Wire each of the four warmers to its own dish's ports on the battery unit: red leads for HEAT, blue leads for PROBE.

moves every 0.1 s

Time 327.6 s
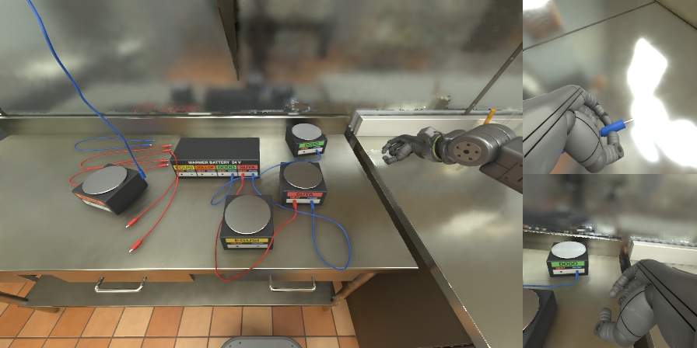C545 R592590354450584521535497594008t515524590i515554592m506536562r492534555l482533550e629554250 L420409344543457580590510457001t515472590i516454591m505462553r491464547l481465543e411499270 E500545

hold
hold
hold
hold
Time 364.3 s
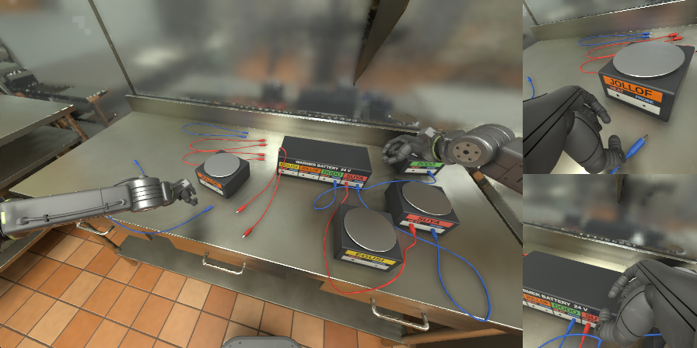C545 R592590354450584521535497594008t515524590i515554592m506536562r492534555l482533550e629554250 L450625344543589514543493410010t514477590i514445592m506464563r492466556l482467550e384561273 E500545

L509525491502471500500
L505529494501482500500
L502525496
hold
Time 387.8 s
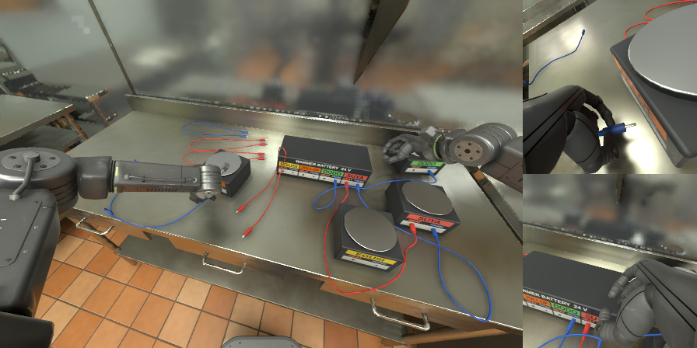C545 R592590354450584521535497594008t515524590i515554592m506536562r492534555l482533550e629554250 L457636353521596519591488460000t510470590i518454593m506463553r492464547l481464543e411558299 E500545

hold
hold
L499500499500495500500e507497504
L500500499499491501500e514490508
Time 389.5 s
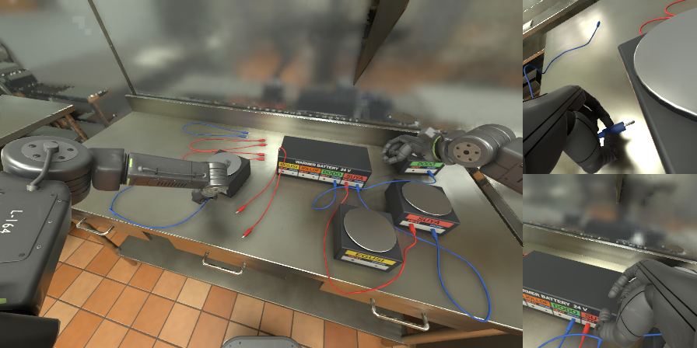C545 R592590354450584521535497594008t515524590i515554592m506536562r492534555l482533550e629554250 L457636354518596521596488475000t510470590i515453593m506463553r492464547l481464543e417555303 E500545

L502499503i501507497
Lt502494497i501506497
hold
hold
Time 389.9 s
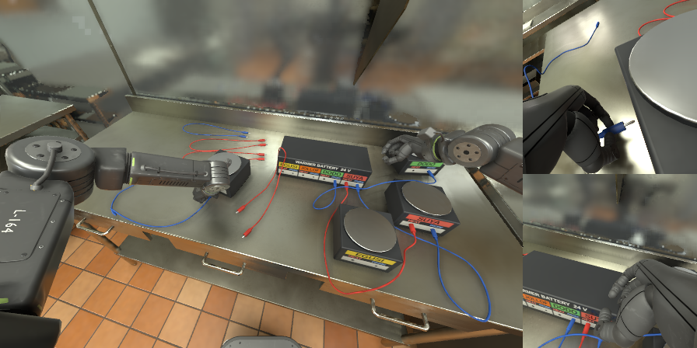C545 R592590354450584521535497594008t515524590i515554592m506536562r492534555l482533550e629554250 L458636355518596521596488476000t511471590i515453593m506463553r492464547l481464543e418555303 E500545

hold
L497500496
L495499493e496497499
Le497496498
hold
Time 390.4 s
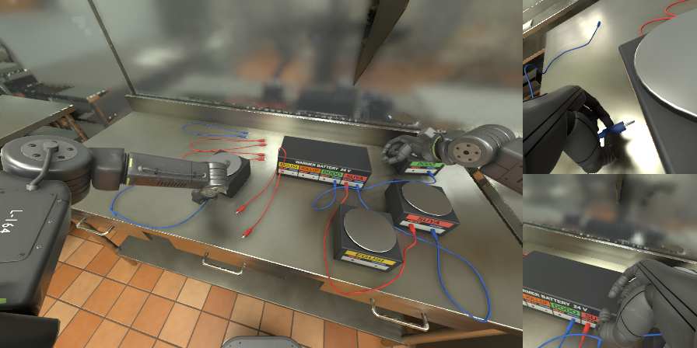C545 R592590354450584521535497594008t515524590i515554592m506536562r492534555l482533550e629554250 L457636354518596522596488476000t511471590i515453593m506463553r492464547l481464543e417554303 E500545

hold
L499500498
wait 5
L498500499
hold
hold
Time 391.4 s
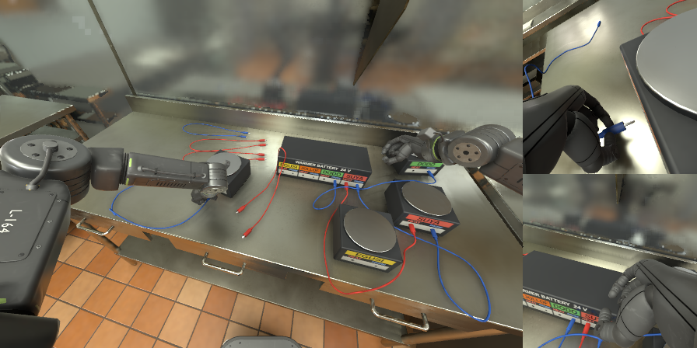C545 R592591354450584521535497594008t515524590i515554592m506536562r492534555l482533550e629554250 L456637353518596521596488476000t511471590i515453593m506463553r492464547l481464543e417554303 E500545

L499507499499500497500t502495498i501506496
L499514499498501495500
L499517499498501495500l500501500
L498515499t503495498i501505497m500500501
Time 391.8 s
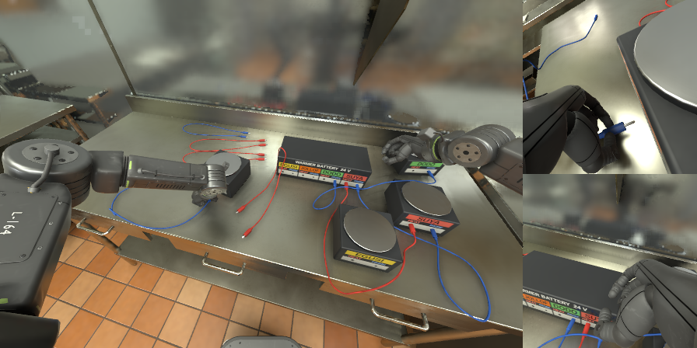C545 R592591354450584521535497594008t515524590i515554592m506536562r492534555l482533550e629554250 L457640353521596520596484475000t511471590i515453592m506463553r492464547l481465543e416556302 E500545

L499511498r500500501l501501501
L499508498
hold
L499503499t502496498m500500501
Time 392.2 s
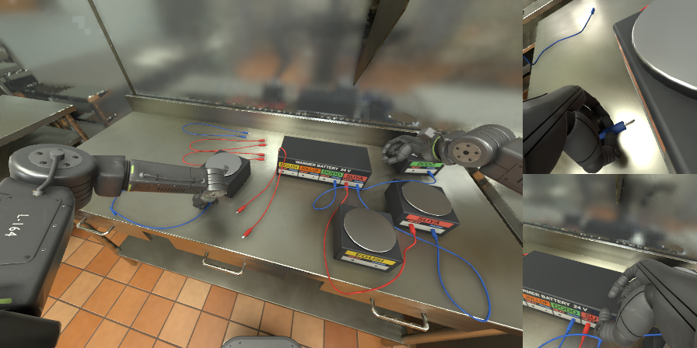C545 R592591354450584521535497594008t515524590i515554592m506536562r492534555l482533550e629554250 L457643353522596519595483475001t511471590i515453592m506463554r492464548l482466544e416558302 E500545

Lt502495498
Lt501494498i501506497
Lt501493497m500500499r500500499l500500499
Lt501492497i501507497
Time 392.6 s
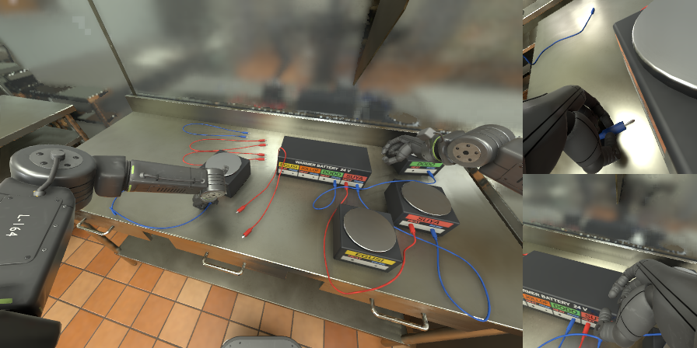C545 R592591354450584521535497594008t515524590i515554592m506536562r492534555l482533550e629554250 L456643353522596519595483475001t511471590i516454592m506463554r492464548l482466544e416559302 E500545

Lt501494497i501506497
Lt500498499i500502499m500500501l500500501
Lt500501500i500499500r500500501
Lt501502500i500498500
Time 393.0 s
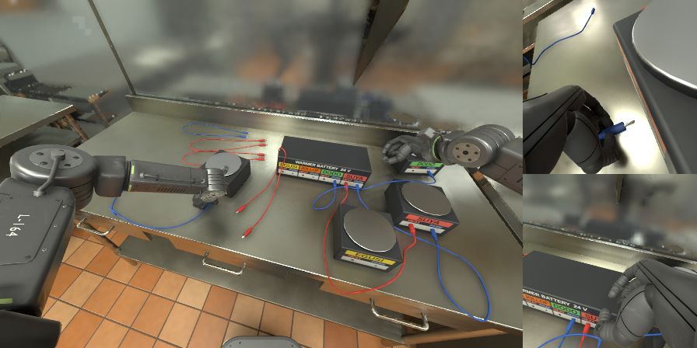C545 R592591354450584521535497594008t515524590i515554592m506536562r492534555l482533550e629554250 L456643353522596519595483475001t510472590i516454592m506463554r492464547l482466543e416559302 E500545

Lt501502500i500497500
Lt501502500i500497500
Lt500503500i499495501
Lt500503500i499495501
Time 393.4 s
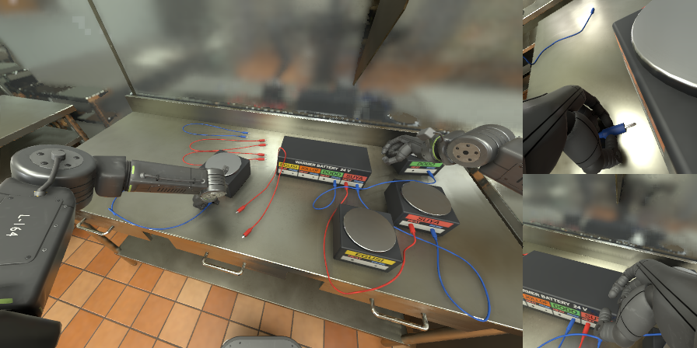C545 R592591354450584521535497594008t515524590i515554592m506536562r492534555l482533550e629554250 L456643353522596519595483475005t511475590i516452590m506463555r492464548l482466544e416559302 E500545

Lt500501500i499495502
Lt500498500i499495502
Li499495502
L499501496
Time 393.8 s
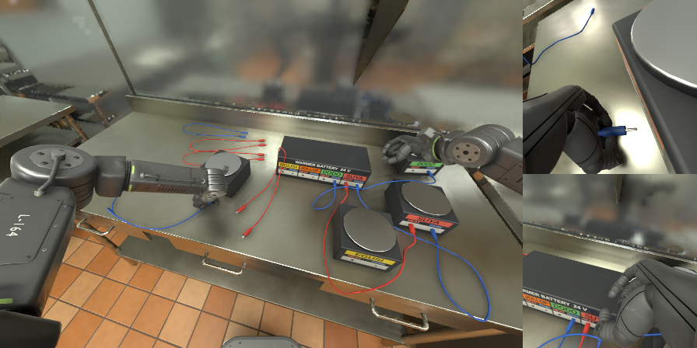C545 R591591354450584521535497594008t515524590i515554592m506536562r492534555l482533550e629554250 L457643353522596519595483475006t511475590i515450591m506463555r492464548l482466544e416559302 E500545

L500502493i499495502
hold
hold
Li499497503
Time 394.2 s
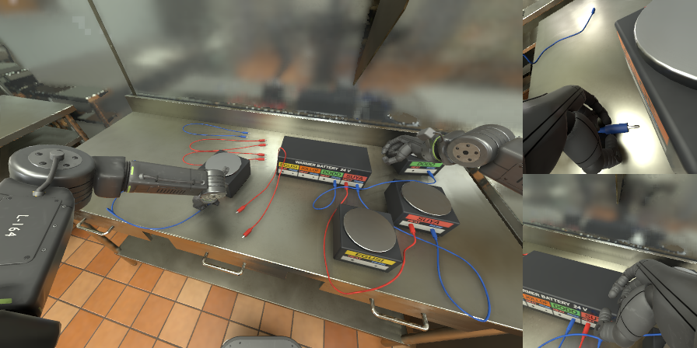C545 R592591354450584521535497594008t515524590i515554592m506536562r492534555l482533550e629554250 L457643352522596520595483475006t511474590i515448591m506463555r492464548l482466544e416558302 E500545

hold
hold
Lt504496501i500503502m499501508r500502507l501502506
Li500504501
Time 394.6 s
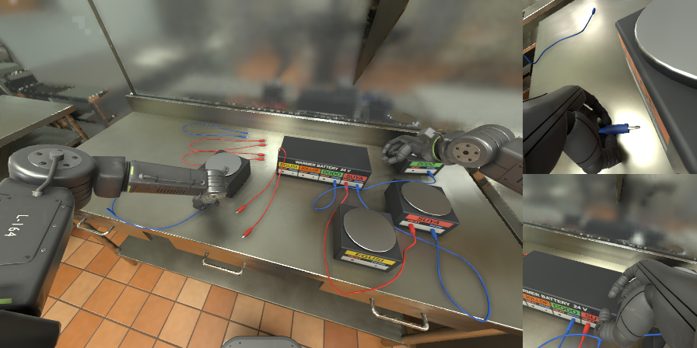C545 R592591354450584521535497594008t515524590i515554592m506536562r492534555l482533550e629554250 L457643352522596520595483475005t512474590i515449591m506463556r492465550l482466545e416558302 E500545

Li501504500
Lt501500500i500501500
Lt500497497i500503498m500500499r500500499l500499499
Lt501493496i501505497m501500497r500500497l500500498
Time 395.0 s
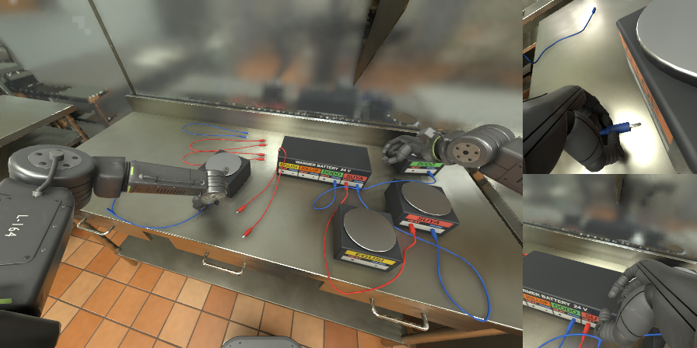C545 R592590354450584521535497594008t515524590i515554592m506536562r492534555l482533550e629554250 L457643352522596519595483475002t514472591i516452591m505464562r492466555l482467550e416559302 E500545

Lt501492496i501506497
Li501507497m500500497r500500498l501500498
L500500499t500493497m500500497r500500498l501499498
L500499499r500500498
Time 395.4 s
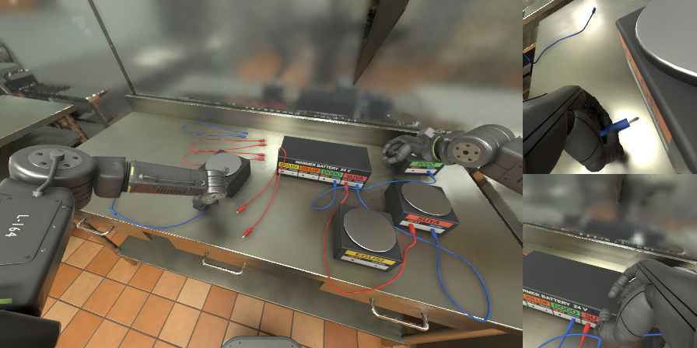C545 R592590354450584521535497594008t515524590i515554592m506536562r492534555l482533550e629554250 L457643352522596519595483475000t515471590i515452590m505464558r492466552l483467547e416559302 E500545

L500496499m500500497r500500498l500500498
L500491499t500492496r500500498l500500498
L499486499t500495497i501505498m500500497r500500498e499490500
L499483498t499497499i500503500r500499498l500499498
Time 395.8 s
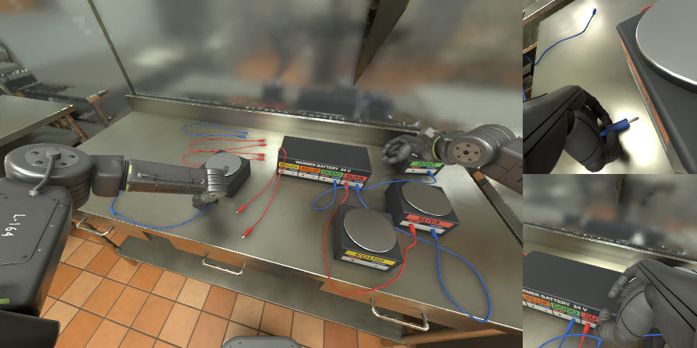C545 R592591354450584521535497594008t515524590i515554592m506536562r492534555l482533550e629554250 L457641352522596519595483475000t515471590i515452591m505464555r492466550l482467545e416557302 E500545

L499484498m500499499l500499499
L499489499
L499494499t500496498i501505498r499499500
hold
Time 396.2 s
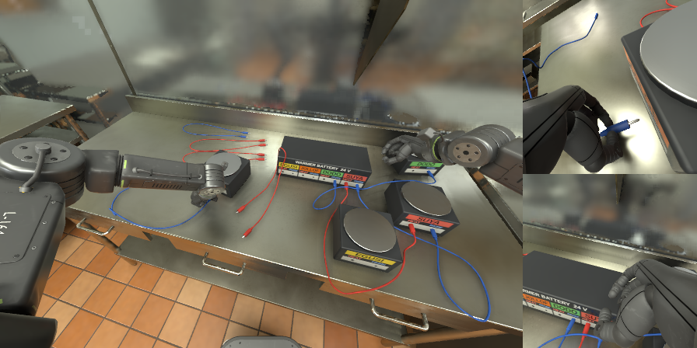C545 R592591354450584521535497594008t515524590i515554592m506536562r492534555l482533550e629554250 L457638352522596519595483475001t514471590i515452592m505463554r492465548l482466544e415555302 E500545

hold
hold
L498499494500501501500
L497499488500502502500
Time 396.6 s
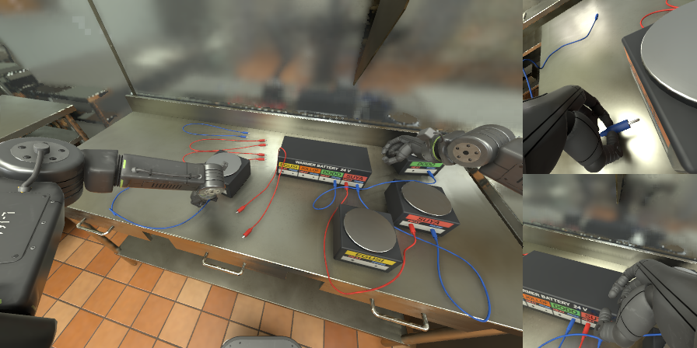C545 R592591354450584521535497594008t515524590i515554592m506536562r492534555l482533550e629554250 L457637351522596519595483475001t514471590i515452592m505463554r491465549l482466544e415554301 E500545

L495499483499503502500
L494499482499504502500
L495499483499504502500
L496499486499503502500
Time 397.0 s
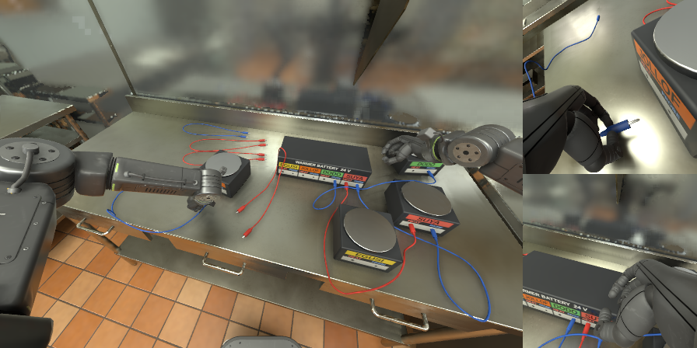C545 R592591354450584521535497594008t515524590i515554592m506536562r492534555l482533550e629554250 L455637346520596518595485471001t514471590i515452592m505463554r491465549l482466544e412554300 E500545

L497499490
L498500494500501501500
L499500497
hold
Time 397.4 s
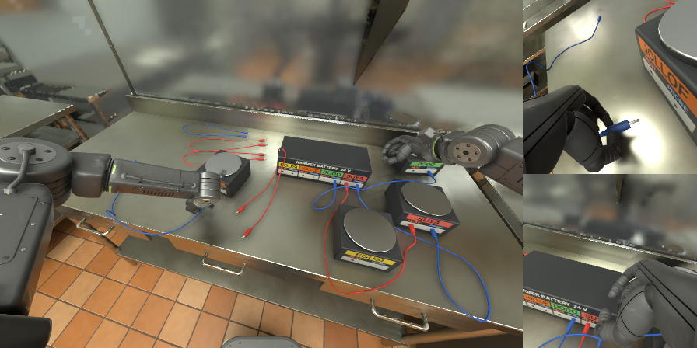C545 R592591354450584521535497594008t515524590i515554592m506536562r492534555l482533550e629554250 L455637344519597517594486470001t514471590i515452592m505463554r491465549l482466544e411554300 E500545

hold
L502499505
L505499510
L508499515e515501508
L509499516499500500500e516499508
